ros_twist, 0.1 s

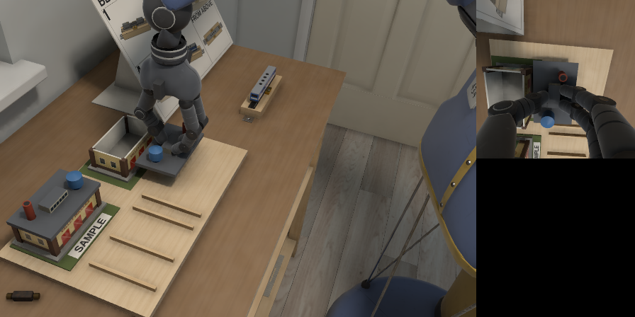R 693 -29 78, 0 0 -100, -96 29 0, 17, tips 0 -23 176, 15 16 178, -15 16 178. Camera 562 670 667, 0 -74 -67, -100 -6 6

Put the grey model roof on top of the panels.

twist: {linear: {x: 0.007, y: 0.000, z: 0.091}, angular: {x: 0.00, y: 0.01, z: 0.09}}
gripper: {position: 0.002}
thumb: {thumb_x: 0.000, thumb_y: 0.000, thumb_z: 0.000}
index: {index_x: 0.000, index_y: 0.000, index_z: 0.000}
middle: {middle_x: 0.000, middle_y: 0.000, middle_z: 0.000}
